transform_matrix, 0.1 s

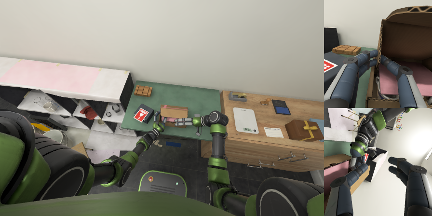R 448 -37 241, -8 95 -31, -37 26 89, 46, tips 0 -32 145, 12 31 146, -12 32 146. L 575 92 111, 100 3 2, 2 -100 2, 0, tips 0 8 145, 12 -7 146, -12 -7 146. Base. Camera 99 10 984, 51 8 -86, 15 -99 0
right matrix: -0.927 -0.367 -0.077 0.448 -0.182 0.260 0.948 -0.037 -0.328 0.893 -0.307 0.241; gripper: 0.046; thumb: 0.000 -0.032 0.145; index: 0.012 0.031 0.146; middle: -0.012 0.032 0.146
left matrix: -0.024 0.025 0.999 0.575 0.022 -0.999 0.025 0.092 0.999 0.023 0.023 0.111; gripper: 0.000; thumb: 0.000 0.008 0.145; index: 0.012 -0.007 0.146; middle: -0.012 -0.007 0.146
base: 0.000 0.000 0.000

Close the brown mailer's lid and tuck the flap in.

right matrix: -0.786 -0.594 -0.170 0.464 -0.445 0.353 0.823 -0.029 -0.429 0.723 -0.542 0.249; gripper: 0.047
left matrix: -0.023 0.023 0.999 0.575 0.021 -1.000 0.024 0.091 1.000 0.021 0.022 0.110; thumb: 0.000 -0.005 0.139; index: 0.012 0.005 0.140; middle: -0.012 0.003 0.141
